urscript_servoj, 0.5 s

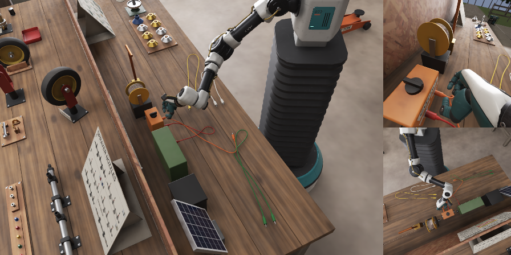R joints 0 46 72 10 -90 152, 279 -688 63, 27 -34 -90, -88 -47 -8, 11, tips 17 29 106, 18 65 108, 7 44 74, -10 40 66, -21 39 60. Torso joints 453. Base. Camera 1358 -391 1313, -62 -10 -78, -9 99 -5
servoj([-0.0063, 0.8011, 1.2520, 0.1696, -1.5745, 2.6609])
rq_move(227)
set_thumb([0.017, 0.029, 0.106])
set_index([0.018, 0.065, 0.108])
set_middle([0.007, 0.044, 0.074])
set_ring([-0.010, 0.040, 0.066])
set_little([-0.021, 0.039, 0.060])
set_torso([0.453])
set_base([0.000, 0.000, 0.0000])

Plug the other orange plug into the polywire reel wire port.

servoj([-0.1685, 0.9746, 1.4967, 0.5277, -1.6536, 2.3219])
rq_move(226)
set_middle([0.007, 0.044, 0.075])
set_base([0.000, 0.000, 0.0006])
